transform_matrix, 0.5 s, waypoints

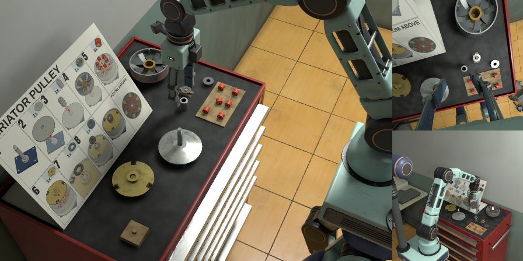R 543 15 107, 0 1 -100, 0 -100 -1, 69. Base. Camera 89 809 1085, 29 -55 -78, -89 -46 0
matrix: 1.000 -0.001 -0.002 0.543 -0.001 -1.000 0.012 0.015 -0.002 -0.012 -1.000 0.107; gripper: 0.069
base: 0.000 0.000 0.000

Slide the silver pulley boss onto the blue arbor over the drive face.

matrix: 1.000 0.000 0.000 0.554 0.000 -1.000 0.000 -0.011 0.000 0.000 -1.000 0.073; gripper: 0.034
base: 0.000 -0.001 0.001
